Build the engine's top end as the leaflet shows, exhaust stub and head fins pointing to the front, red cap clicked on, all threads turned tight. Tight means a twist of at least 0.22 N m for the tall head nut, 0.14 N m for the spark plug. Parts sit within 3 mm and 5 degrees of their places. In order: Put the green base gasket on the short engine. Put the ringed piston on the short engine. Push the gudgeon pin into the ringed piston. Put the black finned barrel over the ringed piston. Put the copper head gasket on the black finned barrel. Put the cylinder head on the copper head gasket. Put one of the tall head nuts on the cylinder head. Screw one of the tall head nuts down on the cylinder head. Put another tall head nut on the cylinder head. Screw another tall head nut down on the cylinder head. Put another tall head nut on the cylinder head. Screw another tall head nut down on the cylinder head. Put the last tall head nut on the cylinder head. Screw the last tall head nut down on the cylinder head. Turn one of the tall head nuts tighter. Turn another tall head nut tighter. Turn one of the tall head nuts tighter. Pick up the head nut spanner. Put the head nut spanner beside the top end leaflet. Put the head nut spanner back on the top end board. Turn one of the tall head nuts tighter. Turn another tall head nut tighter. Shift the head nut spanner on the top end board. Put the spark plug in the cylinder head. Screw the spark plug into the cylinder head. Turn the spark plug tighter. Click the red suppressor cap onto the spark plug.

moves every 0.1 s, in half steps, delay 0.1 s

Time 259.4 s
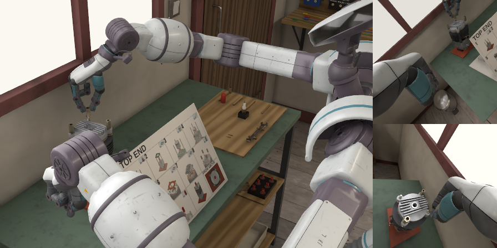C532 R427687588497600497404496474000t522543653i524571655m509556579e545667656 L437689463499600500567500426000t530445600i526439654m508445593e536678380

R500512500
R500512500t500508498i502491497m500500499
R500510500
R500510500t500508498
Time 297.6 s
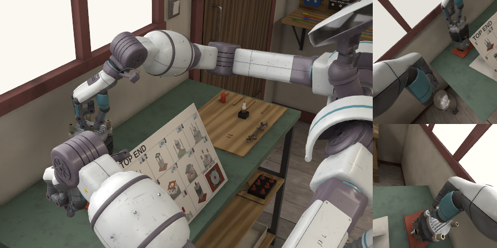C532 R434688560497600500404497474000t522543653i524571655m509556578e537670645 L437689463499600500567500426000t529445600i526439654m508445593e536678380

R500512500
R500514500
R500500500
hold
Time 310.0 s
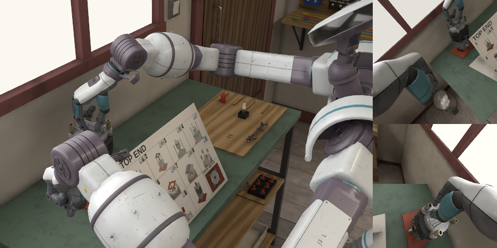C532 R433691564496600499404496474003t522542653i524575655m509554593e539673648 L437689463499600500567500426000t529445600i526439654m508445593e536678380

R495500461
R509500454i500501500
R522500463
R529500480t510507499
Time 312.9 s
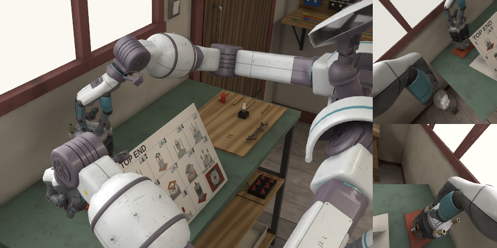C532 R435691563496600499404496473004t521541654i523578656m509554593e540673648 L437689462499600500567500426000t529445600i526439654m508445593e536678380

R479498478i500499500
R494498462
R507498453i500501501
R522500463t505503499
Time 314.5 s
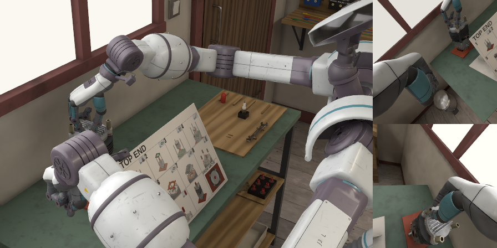C532 R431691561496600499404496474005t517539653i524575655m509554593e537673644 L437689463500600500567500426000t529445600i526439654m508445593e536678380

R529500480t509507500
R526502501t506507499
R521502519t502502500
R506502538t499500500e518496527
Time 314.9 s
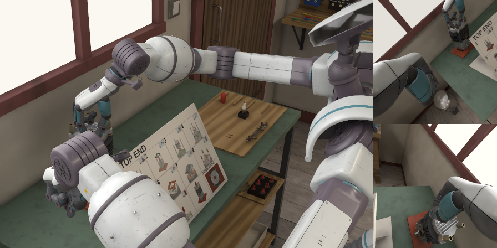C532 R436691556496600499404496474002t522542653i524575655m509554593e537674645 L437689462500600500567500426000t529445600i526439654m508445593e536678380

R493500547
R477500541
R469502523t499499500i499493498
R473500497i500495499
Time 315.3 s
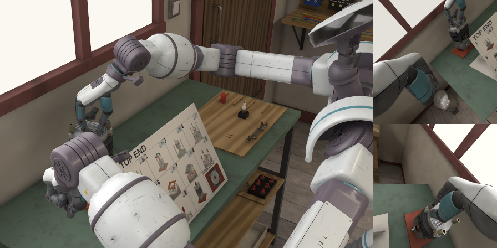C532 R435691563496600499404496473004t522542653i524578656m509554593e540673648 L437689462499600500567500426000t529445600i526439654m508445593e537678380

R479498478i500499500
R494498462
R509500454i500501500
R522500463t505504500
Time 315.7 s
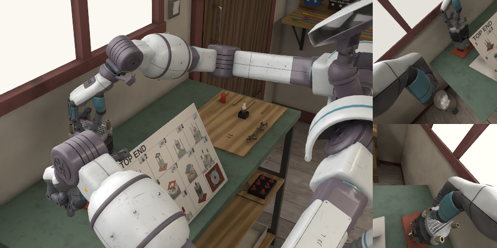C532 R431691561496600499404496474006t517538654i524574655m509554593e537672644 L437689463500600500567500426000t529445600i526439654m508445593e536678380

R530500481t510507499
R527502503t507508498
R521502519t502502499
R506502538t499500500e517496526
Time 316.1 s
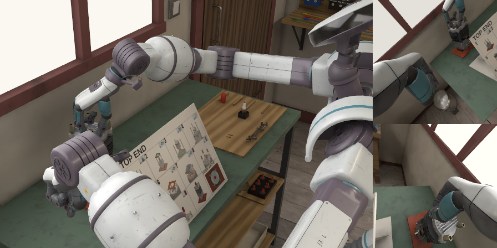C532 R436691556496600499404496474002t523542653i524575655m509554593e537674645 L437689462500600500567500426000t529445600i526439654m508445593e536678380

R491500546t498498501
R477500541
R470500524i499493498
R473500497
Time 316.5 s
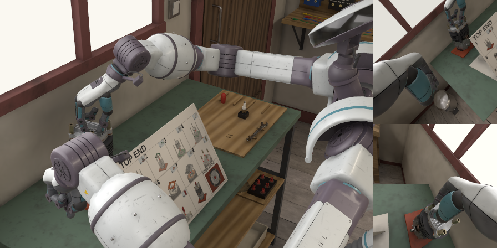C532 R435691563496600499404496473005t522541653i524578656m509554593e539673648 L437689462499600500567500426000t529445600i526439654m508445593e536678380

R479498478i500499500
R494498462
R507500453
R522502463
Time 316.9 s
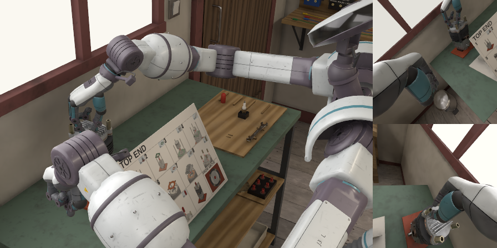C532 R431691561496600499404496474006t517538654i524575655m509554593e537672645 L437689463500600500567500426000t529445600i526439654m508445593e536678380

R529502480t509508499
R518500495t507508498
R508500500t502502499
Rt499500500
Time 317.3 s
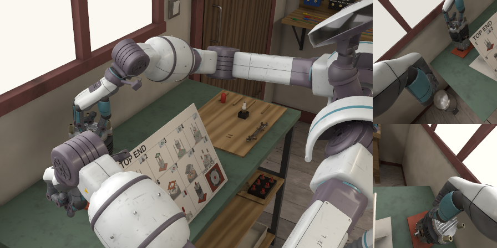C532 R436691556496600499404496474002t522542653i524575655m509554593e536673644 L437689463500600500567500426000t529445600i526439654m508445593e536678380

hold
hold
hold
R508500510
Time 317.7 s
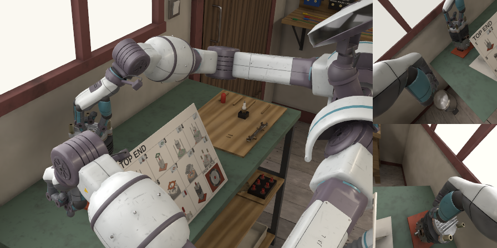C532 R436691556496600499404496474002t521542653i524575655m509554593e537673644 L437689463500600500567500426000t529445600i526439654m508445593e536678380

R512500519
R505502537t500499500e518496525
R492500544
R477500541
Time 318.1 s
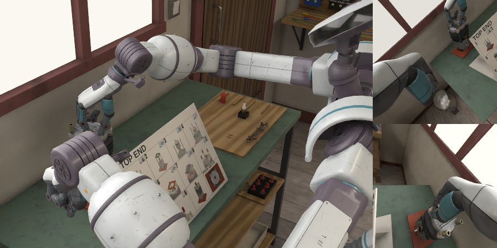C532 R437691559496600499404496473005t521541653i524579656m509554593e539674647 L437689462499600500567500426000t529445600i526439654m508445593e536678380

R471502523
R473500497i500496499
R479498478i500499500
R494500462
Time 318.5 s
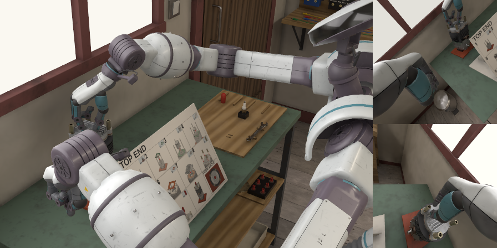C532 R432691563496600499404496474003t521541653i524574655m509554593e538673647 L437689463500600499567500426000t529445600i526439654m508445593e536678380

R509500454i500501500
R522500463t505504500
R529500480t509508500
R527502503t506508499
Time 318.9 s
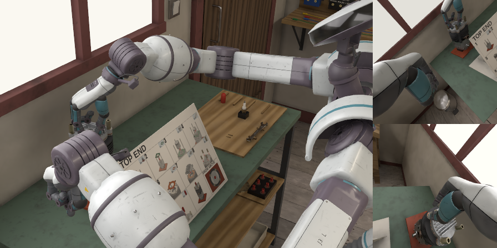C532 R434691556496600499404496473006t520538654i524575655m509554593e536673643 L437689463499600500567500426000t529445600i526439654m508445593e536678380

R521502519t501502499e517498526
R506502538
R493500547t498498500
R477500541
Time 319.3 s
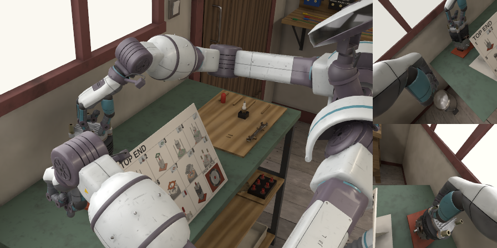C532 R437691559496600499404495473004t523542653i525579656m509554593e539673647 L437689462499600500567500426000t529445600i526439654m508445593e536678380

R469500526i499493499
R473500497i500496499
R479498478i500499500
R494498462
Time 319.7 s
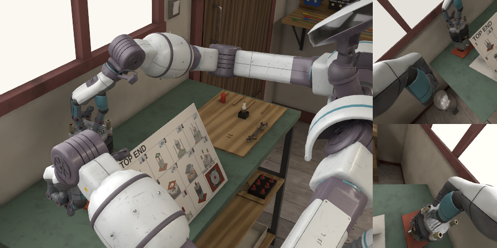C532 R432691563496600499404496474003t521541653i524574655m509554593e538673647 L437689463499600499567500426000t529445600i526439654m508445593e536678380

R507498453
R522500463t505503500
R529502480t509508500
R519504493t507509499
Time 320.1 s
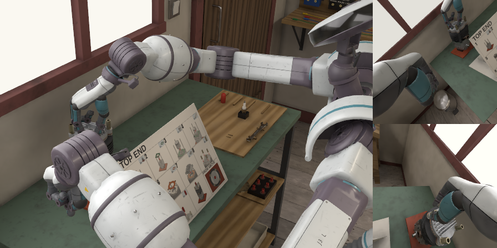C532 R434691556496600499404496473006t519538654i524575655m509554593e536673643 L437689463499600500567500426000t529445600i526439654m508445593e536678380

Rt502502500
R500500503t499499500
hold
hold
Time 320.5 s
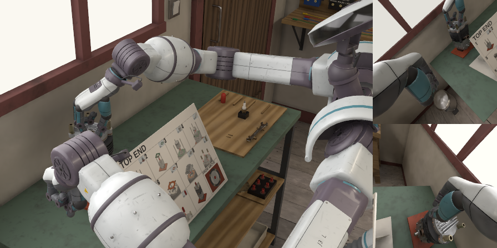C532 R436691556496600499404496474002t522542653i524575655m509554593e537674644 L437689463500600500567500426000t529445600i526439654m508445593e536678380

hold
R500480500e499482501
R500462500
R500452500
